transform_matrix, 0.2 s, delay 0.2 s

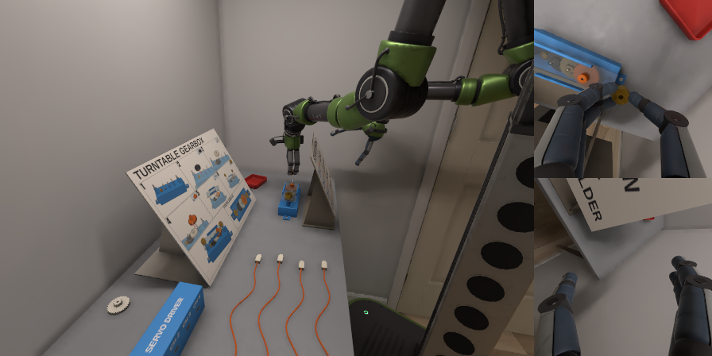R 356 -147 182, 68 19 -71, 68 18 71, 126, tips 0 -75 146, 12 74 147, -12 74 147. L 491 23 101, -4 0 -100, 74 -67 -3, 14, tips 0 15 144, 12 -16 146, -12 -16 146. Base. Camera -22 749 443, 61 -69 -39, -75 -66 1
right matrix: -0.260 0.684 0.681 0.356 0.966 0.181 0.186 -0.147 0.004 0.706 -0.708 0.182; gripper: 0.126; thumb: 0.000 -0.075 0.146; index: 0.012 0.074 0.147; middle: -0.012 0.074 0.147
left matrix: 0.673 0.739 -0.036 0.491 0.740 -0.673 0.003 0.023 -0.022 -0.028 -0.999 0.101; gripper: 0.014; thumb: 0.000 0.015 0.144; index: 0.012 -0.016 0.146; middle: -0.012 -0.016 0.146
base: 0.000 0.000 0.000

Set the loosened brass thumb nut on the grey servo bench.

right matrix: -0.260 0.684 0.681 0.357 0.966 0.181 0.186 -0.147 0.004 0.706 -0.708 0.181
left matrix: 0.831 0.555 -0.020 0.525 0.555 -0.832 -0.004 -0.022 -0.019 -0.008 -1.000 0.070; gripper: 0.001; thumb: 0.000 0.005 0.140; index: 0.012 -0.007 0.143; middle: -0.012 -0.007 0.143
